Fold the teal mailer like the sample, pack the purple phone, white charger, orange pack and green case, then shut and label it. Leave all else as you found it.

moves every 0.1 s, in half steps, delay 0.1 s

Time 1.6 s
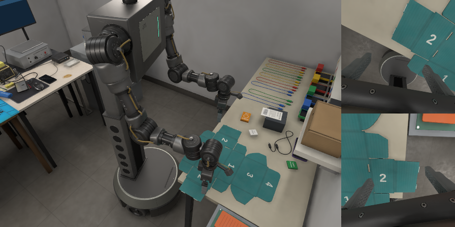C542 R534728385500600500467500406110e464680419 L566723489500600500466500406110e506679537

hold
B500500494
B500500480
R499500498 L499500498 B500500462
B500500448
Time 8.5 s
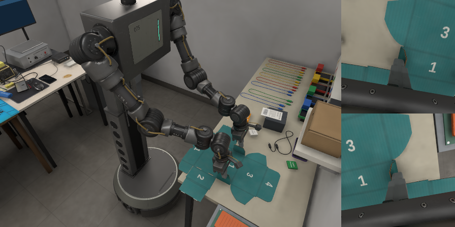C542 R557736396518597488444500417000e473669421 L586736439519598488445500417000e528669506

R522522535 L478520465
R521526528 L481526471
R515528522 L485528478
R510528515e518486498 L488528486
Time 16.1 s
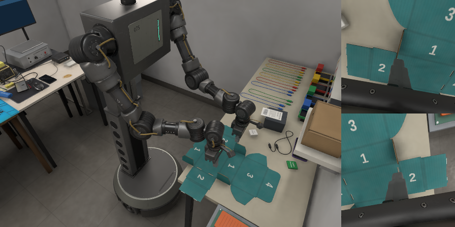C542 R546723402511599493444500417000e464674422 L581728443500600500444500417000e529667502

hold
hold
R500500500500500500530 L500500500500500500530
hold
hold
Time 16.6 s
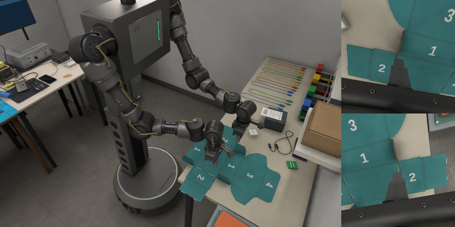C542 R546723402512599492444500417000e463674422 L581727443500600500444500417000e530666501

hold
hold
hold
L500504500
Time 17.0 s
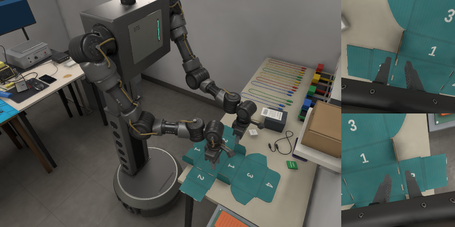C542 R546723402512599492444500417030e463674422 L581727443500600500444500417030e530666500

L506520497
L511538491
L510550493
L504554496
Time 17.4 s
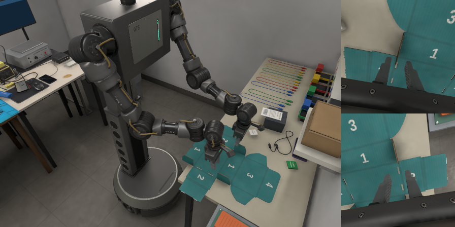C542 R546723402512599492444500417030e463674422 L582732442499600500444500417030e531664499

L500552500
L500542500499502499500
L500524500
L500506500
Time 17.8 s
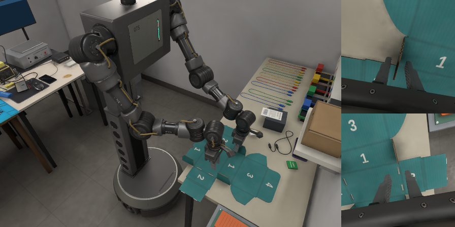C542 R546723402512599492444500417030e463674422 L583743442499600500444500417030e534660495

hold
hold
L500500500500500500470
hold
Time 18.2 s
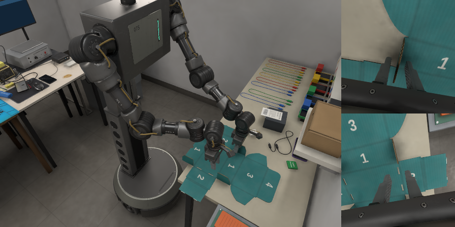C542 R546723402512599492444500417030e463674422 L583744441500600500444500417030e534660495

hold
hold
hold
hold
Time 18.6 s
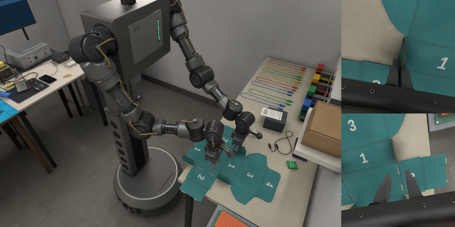C542 R546723402512599492444500417030e463674422 L583744441500600500444500417002e535660495

hold
hold
L500498500494498489500
L499498501487498476500
L496498504479500470500
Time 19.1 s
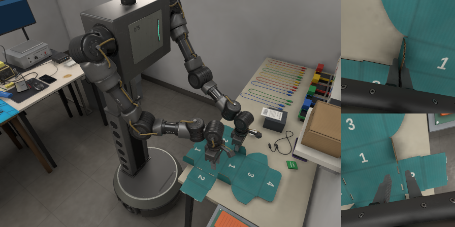C542 R546723402512599493444500417030e463674422 L583744441505600497444500417002e533662497

L495498506476500467500
L493498507475500463500
R500500500 L492498506473500458500
L492500506472500457500
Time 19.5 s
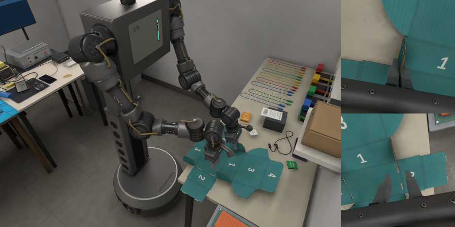C542 R546723402512599492444500417030e463674422 L582742442529594480444500417002e521674511

R501502499501500501500 L492500506472500457500
R510512493506500508500 L492500506473502461500
R521526487509500514500 L492500506476502464500
R521538487510500515500 L495502506479500467500
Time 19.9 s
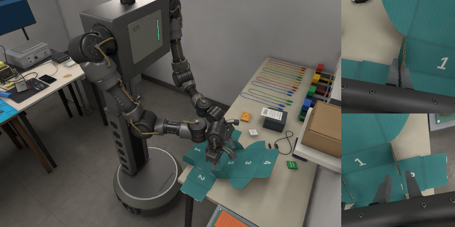C542 R547725401508600495444500417030e466673423 L580741443554575463444500417002e512681526

R517544491507500512500 L496502504482500472500
R507542496504500507500 L496502504490500485500
R501534499 L497502503497500494500
R499520499
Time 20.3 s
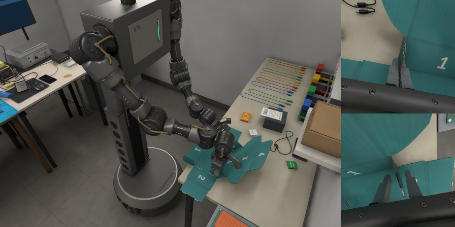C542 R550734400500600501444500417030e476666421 L579741444565562456444500417002e507682531

hold
hold
R500500500500500500470
hold
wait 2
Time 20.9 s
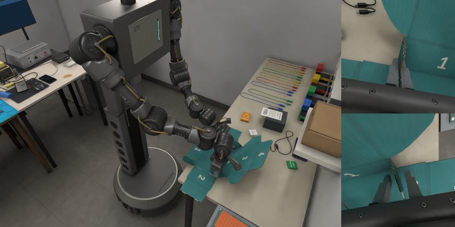C542 R550736400500600500444500417029e476666421 L579741444565562456444500417002e507682531

hold
hold
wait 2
L502502504500498497540
L502500504500498497540
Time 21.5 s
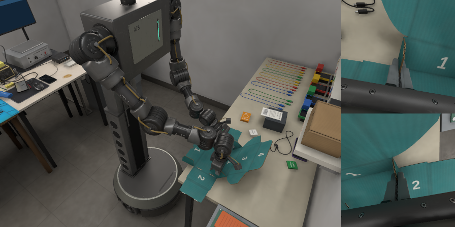C542 R550736400500600501445501417002e477666421 L578741444565562455444500417002e507682531

L500500506501500499540
R497500497499502499500 L499496507501500499540
R496502502491502489500 L492478509499498499540
R492504506485500478500 L483454512499500499540e490504529
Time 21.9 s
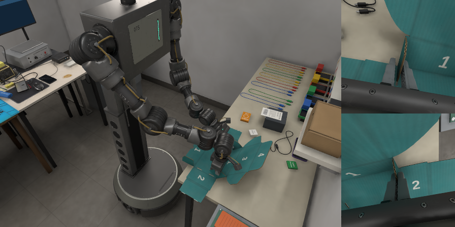C542 R550735400500600500444500417002e476666421 L578741444565562456444500417020e507682531

R486506509479500470500 L471432519501502499540e489506544
R483508512476500464500 L464422524504506501534e487506549
R482510513475500463500 L464444524519516509500
R483510512475498463500 L470472521535526519500
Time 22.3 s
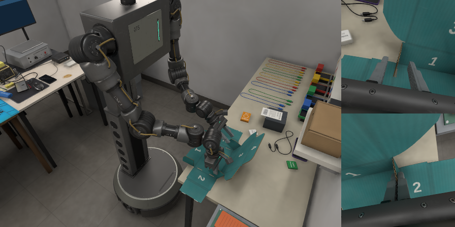C542 R547736401521597486444500417002e460676424 L572728448564562455442501419049e504684540

R488512510475498463500 L471488519546532524500
R488512510476500464500 L471492522550534528500
R488512510481500468500 L470494524552534529500
R489512509484498474500 L474494522550536528500
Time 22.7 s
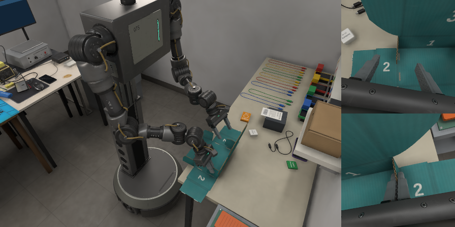C542 R544737403546583469444500417002e443681421 L565724453543584466425512435076e511683541

R495508506491498486500 L483496509545544523500
L494502497539552517500
R500506500500500497500 L502508486530558515500
L506510481523560516500
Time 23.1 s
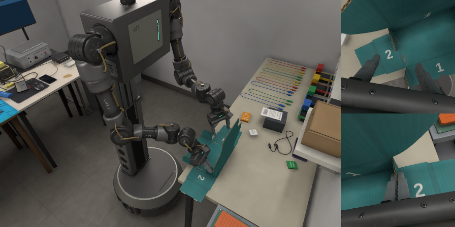C542 R543738404555575464445500417002e439682421 L561723456521597486406516469076e514681531

L506510481519560518500
L506508481516554515500
L505506486512540511500
L504504493507528507500
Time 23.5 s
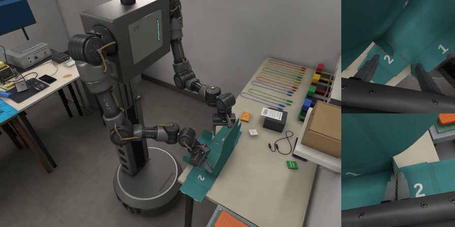C542 R543738404555575464444501417002e438682421 L563725452505600496401505514076e515678517

L503502497503514503500
hold
L501500499500500500500
hold
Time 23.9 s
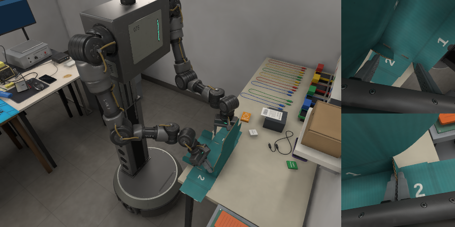C542 R543738404555575464444501417002e438682421 L563726451501600499404502526076e516677513

L501502499
L501512499501500501500
L501524499504502504500
L500526497
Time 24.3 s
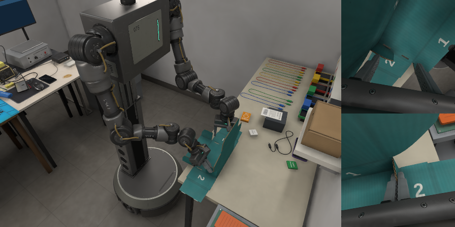C542 R543738404555575464444501417002e438682421 L563727451500600500404500527076e516676513

L500522497500500503500
L500520500
L499520501501500501500
L499520501
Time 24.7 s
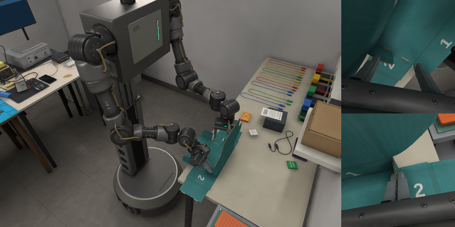C542 R543738404555575464444501417002e439682421 L563731450500600500404500527076e517676512

R500506500
hold
hold
R500504500499500499528
R499504501
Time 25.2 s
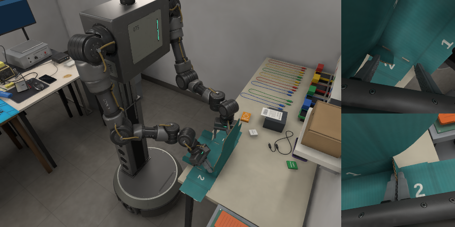C542 R543738405555575464444501417002e439682421 L563731450501600500404501527076e517676513

R499502501
R500496500
R496480504
R489458509501500499500
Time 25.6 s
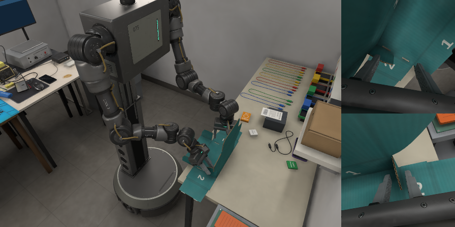C542 R542738405556574463444500417030e438682422 L563731450501600500404501527076e517676513

R476438516503498497500
R463432525500496494500
R440456540493498488500
R421488552485500481500
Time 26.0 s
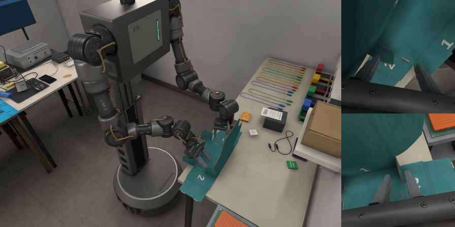C542 R537726409558573464446502416030e431683420 L563731450501600500404501527076e517676513

R410504558481502477500
R410508555479504475500
R428516545482504481500
R453526530488502486500
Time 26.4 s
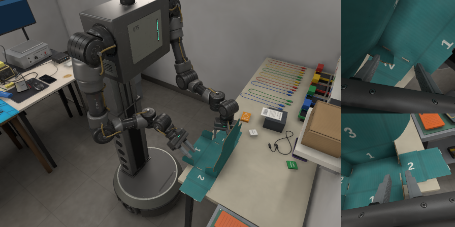C542 R518724421569558456445501416030e413683427 L563731450501600500404501527076e517676513

R479540513494502492500
R496550502497500497500e506500503
R506550497e516502498
R508544494500500500500e516502501
